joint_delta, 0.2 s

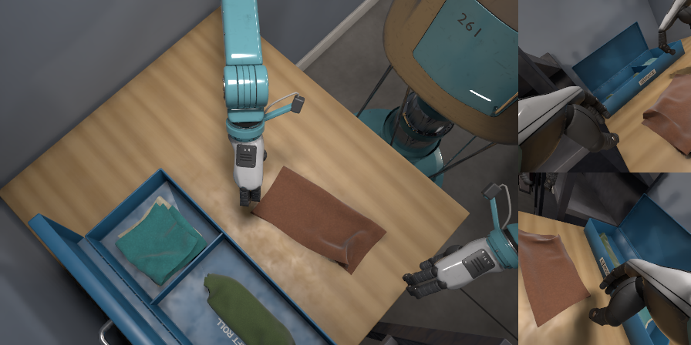R joints 61 42 -68 96 62 -57 15, 514 -154 956, -9 2 -100, 80 60 -6, 41, tips 15 19 124, 21 75 126, 4 75 126. L joints 33 60 -60 130 6 -52 73, 439 182 973, 28 -21 -93, -94 15 -32, 31, tips 15 -24 124, 21 -70 125, 4 -70 125. Torso joints 390. Base. Camera 682 9 1773, -22 -20 -96, -69 72 1

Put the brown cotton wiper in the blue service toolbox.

R521519483522541508453503t501499500i500502500m500501500 L510544507549548477495500t500500500i500500500m500500500 T499 B500500500
